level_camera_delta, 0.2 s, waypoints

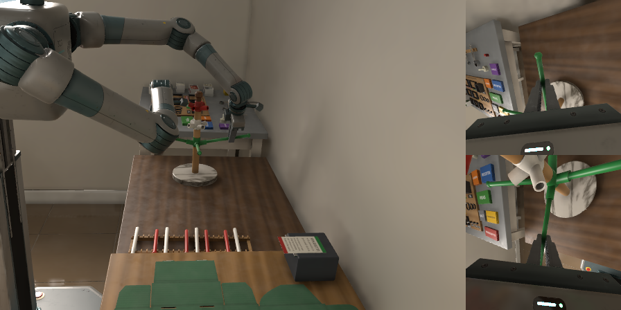R -240 622 1671, -5 87 49, 1 49 -87, 11. L 41 621 1705, -7 87 49, 20 49 -85, 11. Base. Camera 803, 3 38 93, 100 -8 0

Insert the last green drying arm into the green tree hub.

R514503502500500500489 L487502499500500500489 B500500500
